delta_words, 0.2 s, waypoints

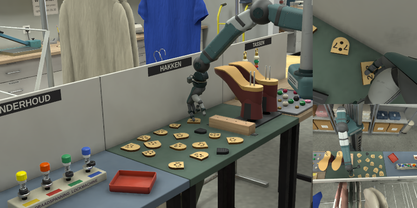R 167 597 1852, 24 86 -45, -48 51 71, 48, tips 15 4 124, 15 90 125, 6 43 74. Base. Camera 1440, -1 28 96, 100 4 0

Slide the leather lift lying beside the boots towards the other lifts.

R left 16 down 2 near 22 tipnear 2 cw 12 tipleft 1 open 1t500500500i501502500m500500501 B500500500
